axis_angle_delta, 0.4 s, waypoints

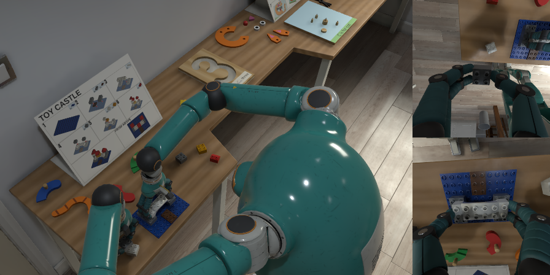R 418 112 58, -2 0 -100, 12 99 0, 90, tips 0 -55 146, 12 52 147, -12 52 147. L 381 309 163, 0 -1 -100, -11 -99 1, 26, tips 0 22 145, 12 -20 147, -12 -21 146. Base. Camera -56 599 1195, 32 -55 -77, -86 -52 1

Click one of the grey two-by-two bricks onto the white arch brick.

right position: -0.3 -0.2 -0.6; rotation: 0.20 0.79 -0.58 0.9; gripper: 7.5; thumb: 0.0 2.8 -0.2; index: 0.0 -2.2 -0.1; middle: 0.0 -2.2 -0.1
left position: 0.0 0.1 0.1; gripper: 1.1; thumb: 0.0 -1.7 -0.6; index: 0.0 1.3 -0.4; middle: 0.0 1.3 -0.4
base: -0.1 -0.1 0.0
